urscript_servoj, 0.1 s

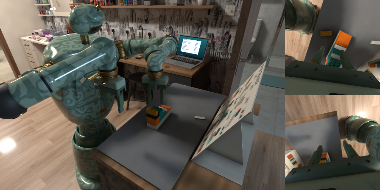R joints 121 42 -81 116 -115 127 120, 437 -161 180, 0 0 -100, -100 -5 0, 66. L joints 114 24 -89 103 134 -112 41, 487 60 104, 3 -1 -100, 97 24 3, 50. Torso joints 208. Base. Camera 856 -522 544, -52 68 -51, 81 59 -5
servoj([2.1072, 0.7291, -1.4207, 2.0295, -2.0135, 2.2229, 2.0858]) # right
rq_move(102) # right
servoj([1.9853, 0.4127, -1.5539, 1.8037, 2.3468, -1.9575, 0.7101]) # left
rq_move(139) # left
set_torso([0.208])
set_base([0.000, 0.000, 0.0000])

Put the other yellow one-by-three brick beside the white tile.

servoj([2.0085, 0.4682, -1.6010, 1.9088, 2.3475, -1.9043, 0.8743]) # left
set_base([0.000, 0.000, 0.0003])
